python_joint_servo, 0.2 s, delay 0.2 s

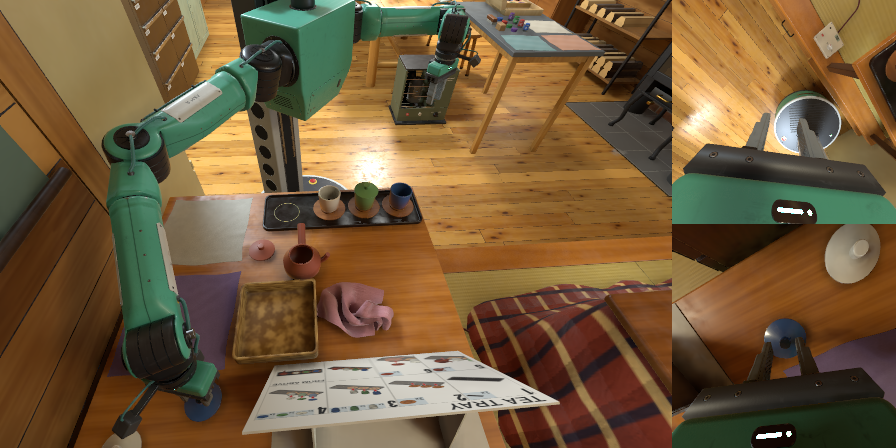R joints 71 89 -88 55 -84 69 -144, 387 -903 53, 5 -12 -99, -94 -34 -1, 33. L joints 89 44 -76 121 96 -102 63, 468 159 220, -1 0 -100, -26 -97 0, 40. Torso joints 525. Base. Camera 672 -885 725, -31 57 -76, 86 50 2
right.servo_j([1.233, 1.560, -1.532, 0.956, -1.470, 1.211, -2.517])
right.gripper.move(0.033)
left.servo_j([1.547, 0.760, -1.329, 2.119, 1.678, -1.773, 1.106])
left.gripper.move(0.040)
torso.move(0.525)
base.move(0.000, 0.000, 0.000)

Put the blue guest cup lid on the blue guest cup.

right.servo_j([1.213, 1.557, -1.543, 0.950, -1.449, 1.178, -2.523])
right.gripper.move(0.029)
